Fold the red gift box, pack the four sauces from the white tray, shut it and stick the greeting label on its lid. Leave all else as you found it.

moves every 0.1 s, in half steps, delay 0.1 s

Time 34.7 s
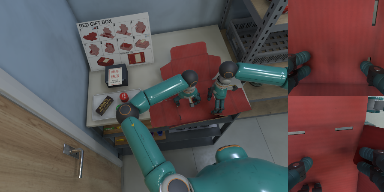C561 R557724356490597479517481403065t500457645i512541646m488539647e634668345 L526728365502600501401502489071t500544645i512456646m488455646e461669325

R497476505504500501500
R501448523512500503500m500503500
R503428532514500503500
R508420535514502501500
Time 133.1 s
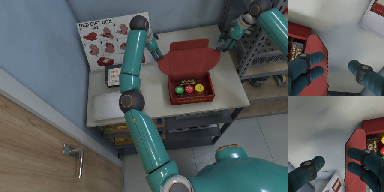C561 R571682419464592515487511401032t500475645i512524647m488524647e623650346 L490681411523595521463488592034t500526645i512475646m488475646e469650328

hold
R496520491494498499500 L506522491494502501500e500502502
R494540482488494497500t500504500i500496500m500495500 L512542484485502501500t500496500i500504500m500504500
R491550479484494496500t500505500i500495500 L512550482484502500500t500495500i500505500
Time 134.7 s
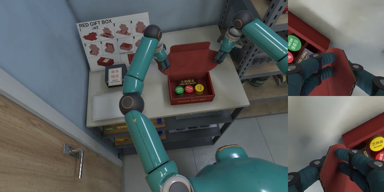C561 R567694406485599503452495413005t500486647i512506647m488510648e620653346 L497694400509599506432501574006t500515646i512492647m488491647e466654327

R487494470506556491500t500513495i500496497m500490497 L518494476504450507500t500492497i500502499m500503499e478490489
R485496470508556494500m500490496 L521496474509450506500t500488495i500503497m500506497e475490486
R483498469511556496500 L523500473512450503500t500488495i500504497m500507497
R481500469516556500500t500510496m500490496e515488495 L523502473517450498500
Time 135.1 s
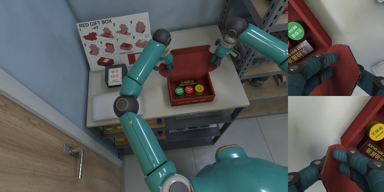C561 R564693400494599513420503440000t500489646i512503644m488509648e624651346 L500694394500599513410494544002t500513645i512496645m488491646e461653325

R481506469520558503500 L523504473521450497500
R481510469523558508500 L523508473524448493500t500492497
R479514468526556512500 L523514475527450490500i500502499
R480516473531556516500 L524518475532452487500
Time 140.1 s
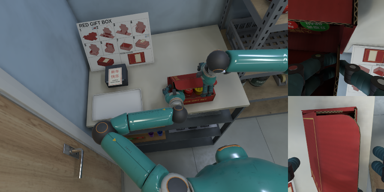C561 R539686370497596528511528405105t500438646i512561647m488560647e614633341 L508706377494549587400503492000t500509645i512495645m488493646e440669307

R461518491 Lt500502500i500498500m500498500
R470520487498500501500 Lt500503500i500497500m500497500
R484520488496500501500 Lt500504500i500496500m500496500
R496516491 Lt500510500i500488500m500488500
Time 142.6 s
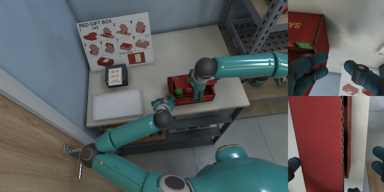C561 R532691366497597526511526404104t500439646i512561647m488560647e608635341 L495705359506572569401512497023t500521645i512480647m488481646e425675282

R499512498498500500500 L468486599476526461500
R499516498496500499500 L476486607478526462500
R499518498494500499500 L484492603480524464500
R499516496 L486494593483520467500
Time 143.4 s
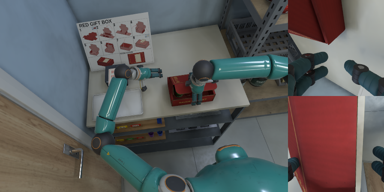C561 R531696365498597522510523403105t500438645i512561647m488560647e607638342 L487702396560571537421558517023t500521646i512480647m488481646e441681307

R501518496494500501500 L529520558490512481500
R502522492492500498500 L557536547493508488500
R500522490490500498500t500501500 L574546528495502495500
R500520492490500500500 L579546513
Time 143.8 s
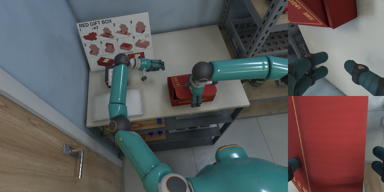C561 R531700363498598518510518402105t500438645i512561647m488560647e606641343 L497707407571565526430569519023t500521646i512480647m488481646e455683319

R501518494490500500500 L577544504
R501514496 L572536499
R500508498496500499500 L558524491
L541512485e494512492
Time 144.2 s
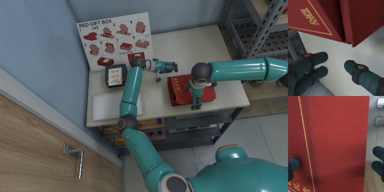C561 R532703362498599513511513401105t500439645i512561647m488560647e606643343 L515716407571565526430569518023t500521646i512480647m488481646e459690319

L533508483
L527504484
L514502491
hold
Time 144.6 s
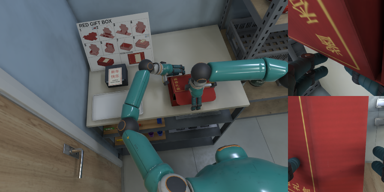C561 R532703362499599513511513401105t500438645i512561647m488560647e606643343 L520717404571565526430569518022t500521646i512481647m488481646e458691318

Rt500500501
hold
R499500504498500500500
R498498516490500500500
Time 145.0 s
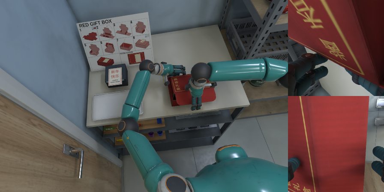C561 R531703362499599511511512401105t500438646i512561647m488560647e606643343 L520718404571565526430569518022t500521646i512481647m488481646e458692318

R498498524488502499500
R501498523497510495500 Li500499500
R504496517508516494500
R507496514514522493500e492478492
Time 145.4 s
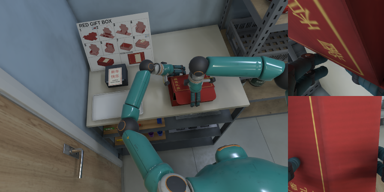C561 R532702367503599511502511401105t500438646i512561647m488560647e603644343 L520718404571565526430569518022t500521646i512481647m488481646e458692318

R509498513514524493500t500500499
R509500513512524493500
R509502514510526492500
R509502514510526492500
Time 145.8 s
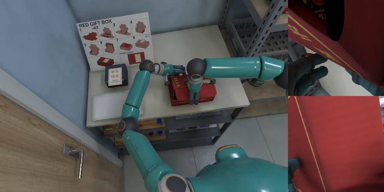C561 R534702369510598518486519403106t500438645i512561647m488562646e600640342 L520718404571565526430569518022t500521646i512481647m488481646e458691318

R509504514508526492500
R509504514506528491500m500497501
R509504514506528491500t500501501
R507506514506528491500m500495502
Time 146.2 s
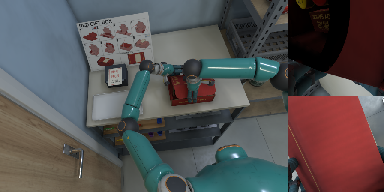C561 R536702372520596521470526408109t500436645i512561647m488564645e596640340 L520718404571565526430569518022t500521646i512481647m488481646e458691318

R508506516504530491500t500503501m500494502 L500500498
R507506514502530490500t500504501
R507508514502532492500m500494502
R507508514500532492500t500509502i500497501m500493502
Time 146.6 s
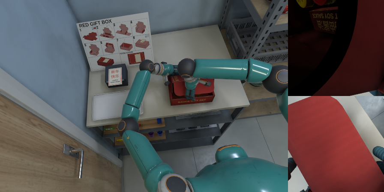C561 R538703375532593519452533418111t500434645i512561647m488563646e590642339 L520718404571565527430569518023t500521646i512479647m488481646e458691318

R507510512496530493500t500513503i500494501m500491502
R508512508485520501500t500516503i500492501m500490502
R509516506480512507500t500514502 Li500502499
R509518504482508514500t500513502i500497500m500493501 Li500503499
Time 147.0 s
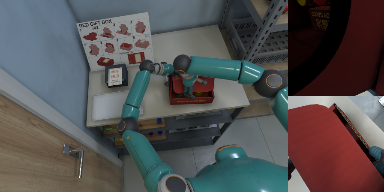C561 R538703376535593511445529422103t500437645i512554648m488561647e585645337 L520717404571565527430569518024t500521646i512478647m488481646e458691318

R508518502489506520500t500509502i500501500m500495501e541504518 Li500504499
R506514499494502525500t500504502i500504500m500497501e556494522 Li500504499
R509516498497502530500t500503501i500505499m500498500 Li500505499
R509518496498502533500t500504501i500505499m500498500 Li500505498
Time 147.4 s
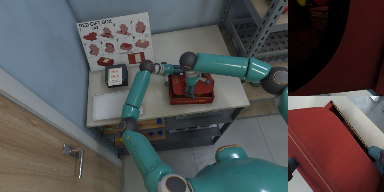C561 R539705376519597512442521421109t500434644i512557648m488563646e595643341 L521717404571565527430569517023t500521646i512479647m488481646e458692318

R509520496500502535500m500499500 L491498502t500499500i500504499
R510522494501504537500t500507502i500503499 L465496510i500505499
R509520490497504538500t500508503 L434486517
R509518490487502530500t500509503i500501500 L409466517
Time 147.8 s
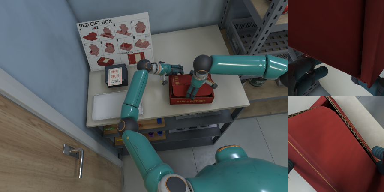C561 R540707375499599517440513421112t500434644i512560647m488566646e611644344 L513716406571565526430569517021t500520646i512482646m488481646e457690318

R505510489479500518500t500509503i500498501m500491502 L397446510i500500499
R503514488472498497500i500497501 L393432501i500499500
R503518488473496485500 L396436487501494502500
R500518490482498490500t500507501 L395454465501476506500e424476439
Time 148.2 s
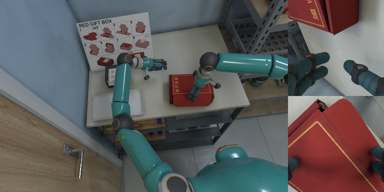C561 R541709373499600502441501419104t500437646i512558648m488558647e611647345 L490703406570565528429569517021t500520646i512483646m488481646e452681317

R499512494t500501499i500503499m500502499 L394474444499460512500i500499501
R501498496498504501500m500503499 L397490430501450515500
R504482501498510501500t500506500i500497499m500496499 L400498427503444515500i500499500
R506460510499516504500t500514501i500489500m500488500 L402500427503444515500
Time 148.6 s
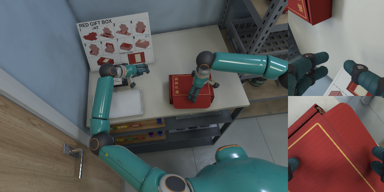C561 R541708372501600499438500421103t500438645i512559647m488559647e610647345 L466700393548571551421561489021t500520646i512482647m488481646e430677291

R516454518499526506500i500489500m500488500e519474496 L404500428500444516500
R537466536495540513500t500509500i500488500m500502500e543484500 L404502428500444516500
R555480552491550519500t500505500i500489500 L406504430501442513500e480400394
R566490559491554520500t500504500i500488500 L412508440505440503500
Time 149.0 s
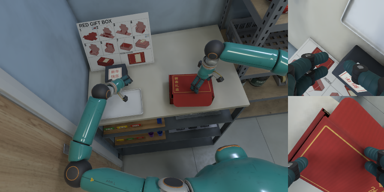C561 R548700379491600497419491442081t500451646i512545647m488554647e619644345 L443700378513574566426552457021t500520646i512481646m488481646e421660266

R563494556491550520500t500505500i500488500 L426514456508442492500
R549496545494540517500t500507500i500488500 L455518483516448475500
R533498533495530513500t500508500i500488500 L476524505526454461500
R516500518496516507500t500507500i500488500 L490528514530458454500e496518493
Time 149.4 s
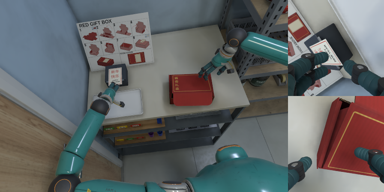C561 R559699389476597497407477471069t500458646i512531647m488557646e631647344 L432703373496564577457568441021t500520646i512481646m488481646e423646257

Rt500510500i500494500 L498526518530460454500e484572488
Rt500511500i500495500 L498522516526466459500e483604486
Rt500512500 L493518513520472468500e487608485
Rt500503499i500495499m500495501 L496506509512484482500e496570493
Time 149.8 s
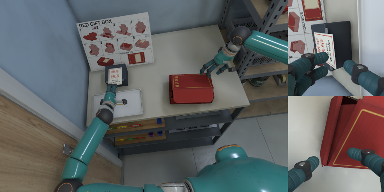C561 R560699390476597497407476473053t500470646i512523647m488557646e632647344 L431707377493550586495586450021t500520646i512481646m488481646e420665254

Rt500511497i500490497m500485501
Rt500504500i500501500m500493500
Ri500503501m500489500
Rm500489499
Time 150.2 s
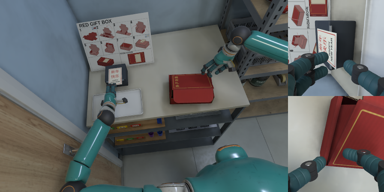C561 R560699390476597497407476473040t500477645i512520646m488547647e631647344 L431708377492548587499587451021t500520646i512481646m488481646e420668254

R500500500m500489499
Rm500488500
Rm500488500
Rm500488500
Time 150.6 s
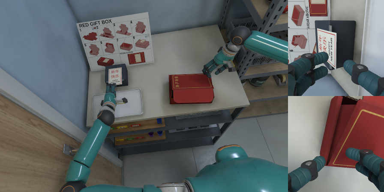C561 R560699390476597497407476472033t500476646i512522647m488531647e631647344 L431708377492548587499587451021t500520646i512481646m488481646e420668254

R499500498500498498500t500490500i500511500m500501500 L512498503498508501500t500501500
R497498495503492497500t500481500i500519500m500513500 L537490509492524506500
R494496492505488497500t500475500i500526500m500522500 L553482513487538509500
R492496490505486497500t500473500i500528500m500526500 L554478513487542509500
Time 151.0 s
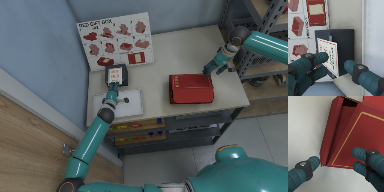C561 R559698389478597498408478467062t500460646i512538647m488539647e631647344 L439706379504553585487584448022t500521646i512481646m488481646e420659258

R491496487505480495500t500478500i500522500m500522500 L554478515487542509500
R489494485506476493500i500514499 L560480516485542511500
R488492483508474494500t500494499i500506499e488484499 L566478518485546511500
R484490480510468492500 L577474521483556512500
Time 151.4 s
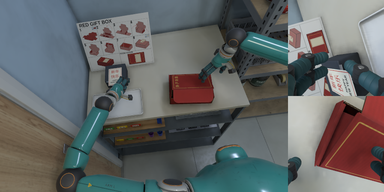C561 R557697386482598499414484451104t500439646i512560647m488560647e628644344 L452701382525563574463577447022t500521646i512481646m488481646e421662266

R483488477511462490500 L591470524480566514500
R481488475511460490500 L594470529482570514500
R481488475511460490500 L592478538487570513500
R483488475511462490500 L578496560502568509500
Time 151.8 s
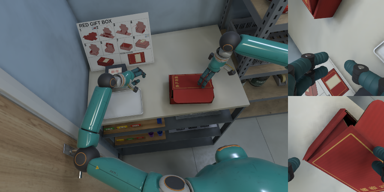C561 R553694381490599503432496427105t500438645i512561647m488561647e625642344 L472696388549575545433565465022t500521646i512481646m488481646e429672291

R481488475511460490500 L563514579516566502500
R483490475511462490500e485480494 L553524587527558498500
R483490475511464490500 L551528586533550498500
R483488475511464490500 L558536567531534499500
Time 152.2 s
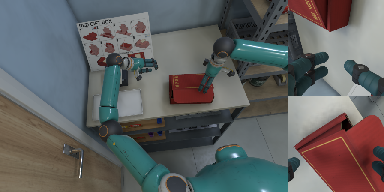C561 R549692375496599510456507410106t500438645i512561647m488561647e621638343 L486700405567568530427568510022t500521646i512481646m488481646e449677315

R483490475511462490500 L567546547526520502500
R482488473513460491500 L570552525514512501500
R480490473513462491500 L570552507500508500500
R475500476508468492500 L569548496494506499500e524520510
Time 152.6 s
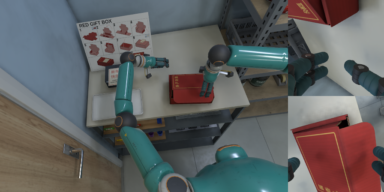C561 R545689370500598518485518403106t500438645i512561647m488561647e618635342 L502710411571565527429566526022t500521646i512481646m488481646e459683322

R470512478506474493500 L563542493494508499500e522516509
R469522484503484497500 L550530487492508498500
R470530489 L537516482493508496500
R469532491 L529506480495506497500
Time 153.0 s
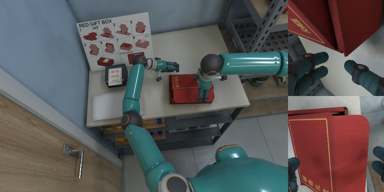C561 R538694366500598521499521402106t500438645i512561647m488561647e612637342 L514717408573565520432569527022t500521646i512481646m488481646e463686323

R469532491 L525504481496504499500
R469532491e471510499 L515502487
R471532491
R475528494
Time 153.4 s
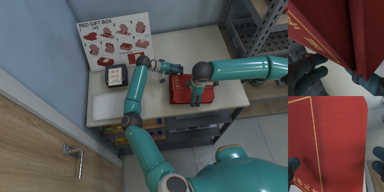C561 R531701364500598521498521402106t500438645i512561647m488561647e605640342 L518718406574565517433569526022t500521646i512481646m488481646e462688322

R481520495 Li500499500
R491510496
hold
R500502500
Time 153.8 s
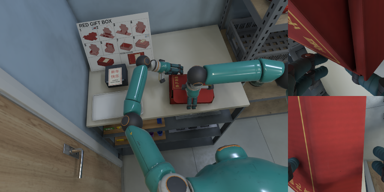C561 R529703364500598521498521402107t500437645i512561647m488561647e603641342 L518717406574565517433569526022t500521646i512481646m488481646e462688322

Li500499501
R500502502498500500500t500502501
R498500510494500501500
R497500522492502500500 Li500499500
R502502525494508499500
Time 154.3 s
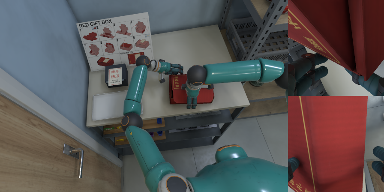C561 R529703365500598518498518402106t500438646i512561647m488561647e602643342 L518717406574565517433569526022t500521646i512481647m488481646e462688322

R505500522499514496500t500501500
R508500516504520493500 Li500499500
R511498515506524491500t500499500m500499500 L500500498
R511500513506526491500
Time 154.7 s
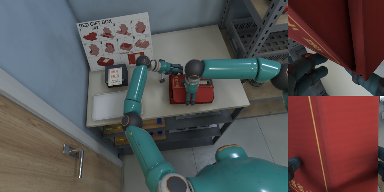C561 R530704369506598518486518403105t500439646i512561647m488562647e599643342 L518717406574565517433569526022t500521646i512481647m488481646e462688322

R511502513506526491500m500498500
R511502513504526491500
R511500513502528492500m500497500
R510502511502528492500e478496491
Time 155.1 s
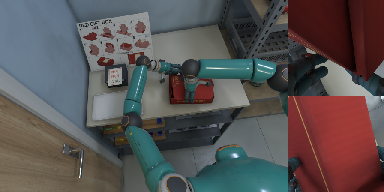C561 R533704372517597518466523409107t500438646i512561647m488563646e595643341 L518717406574565517433569526022t500521646i512481646m488481646e462688322

R509502513502528490500m500496501 Li500498501
R507502512502528490500
R508504510500528492500
R508502510500528492500t500501499m500495501
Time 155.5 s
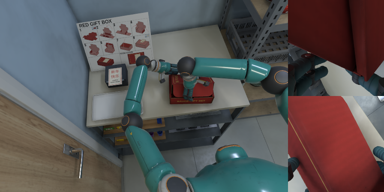C561 R536704375527595515450527418108t500437646i512561647m488562646e589643338 L518717406574565517433569526023t500521646i512480647m488481646e463688322

R506502510498528489500 Li500499500
R506502510498528489500t500502500
R506504510498526491500m500496501
R506506510492518500500t500503501
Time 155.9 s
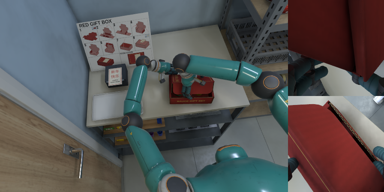C561 R537704376537593507437530429107t500437645i512561647m488561646e581647336 L518717406574565517433569526023t500521646i512480647m488481646e462688322

R505508505486510509500
R503508503487504509500
Li500500499
Rt500506502
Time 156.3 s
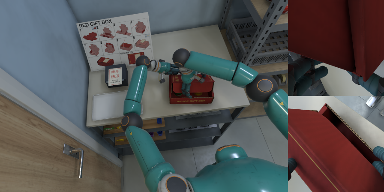C561 R538704377534594501434524429109t500435644i512561647m488561647e580649335 L518717406574565517433569526023t500521646i512480647m488481646e463688322

R502508500t500507502
hold
R504510501496502509500t500508502m500495501 Li500500501
R504512501498502516500t500509503
R504512501499502520500
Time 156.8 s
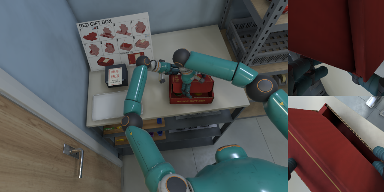C561 R538705377532595501433524429108t500436645i512561647m488561647e583648337 L518718406574565517433569526023t500521646i512480646m488481646e463688322

R504512501499502522500t500509502 Li500501500
R504510499501502523500t500507502
R504508499505500524500e565488522
R502508499503500521500m500494501
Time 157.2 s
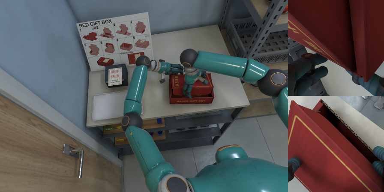C561 R538706377520598504430517430104t500440646i512561647m488562647e595646341 L518717406574565517433569526022t500521646i512481647m488481646e462688322

R502508499500500516500t500504501
R500508500500500510500t500503501
Rt500503500
Rt500502500
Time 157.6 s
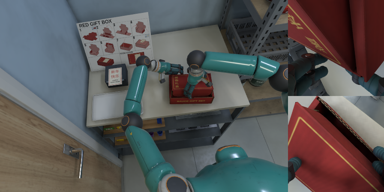C561 R538707376512599508430514430104t500440646i512561647m488561647e599645343 L518717406574565517433569526022t500521646i512481647m488481646e462688322

hold
hold
R500508498502500511500t500502501 Li500499500
R502510492504500517500 L498500501t500499500i500501500
R502512490505500522500t500502501 L480498514i500501500
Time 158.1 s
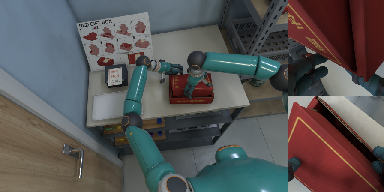C561 R538707376509599510429513430105t500439646i512561647m488561647e604645343 L518717406574565517433569526022t500521646i512481647m488481646e462688322

R502510490503500523500 L455490526i500501500
R503508486495500521500 L431470531504498501500
R503508486488500516500 L415450527509492504500
R501512486481498504500m500496500 L408434515509488504500
